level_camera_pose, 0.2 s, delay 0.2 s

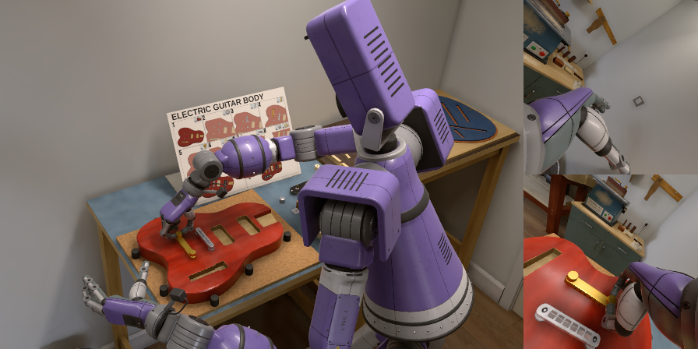R -178 1114 1250, 1 100 1, -83 1 -55, 6, tips 17 31 105, 18 61 107, 7 44 73, -10 40 65. L -248 871 859, -32 -1 95, 94 -12 31, 96, tips 15 12 123, 21 -106 124, 4 -106 125, -13 -107 122. Base. Camera 1181, 3 58 81, 100 -5 0
R456778563501600501417501445006t500500500i500500500m500500500r500500500 L438718465468499595594488531096t500500500i500500500m500500500r500500500 B500500500

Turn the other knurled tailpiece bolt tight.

R456778563501600500402501518000t501505499i501493498m500500496r500500496 L438718465468499595594488532096
